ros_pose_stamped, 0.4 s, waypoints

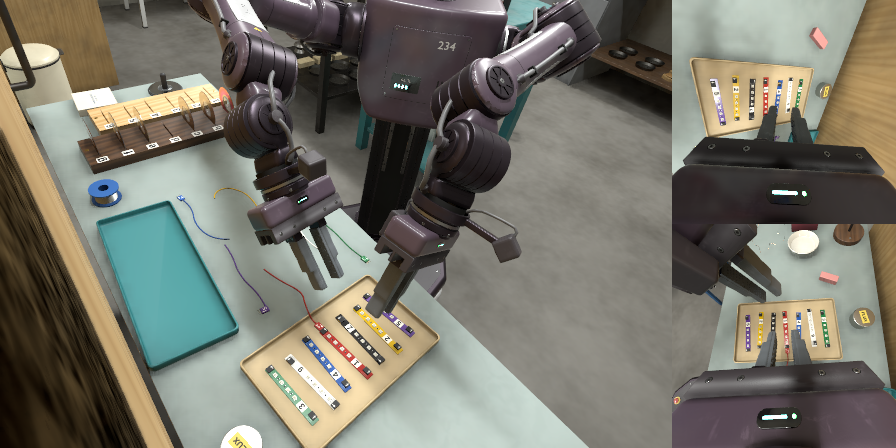R 700 -121 131, 40 53 -74, 80 -61 0, 20. L 732 -44 132, 39 -29 -87, 70 -53 49, 20. Camera 1066 -99 578, -72 -4 -69, -14 99 10
right_pose: {position: {x: 0.7005, y: -0.1213, z: 0.1310}, orientation: {x: -0.837, y: -0.414, z: -0.320, w: 0.160}}
right_gripper: {position: 0.0203}
left_pose: {position: {x: 0.7318, y: -0.0439, z: 0.1320}, orientation: {x: 0.866, y: 0.432, z: 0.113, w: 0.225}}
left_gripper: {position: 0.0201}

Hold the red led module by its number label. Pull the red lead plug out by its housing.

right_pose: {position: {x: 0.7004, y: -0.1210, z: 0.0545}, orientation: {x: -0.837, y: -0.414, z: -0.321, w: 0.160}}
left_pose: {position: {x: 0.7320, y: -0.0443, z: 0.0552}, orientation: {x: 0.866, y: 0.432, z: 0.113, w: 0.225}}
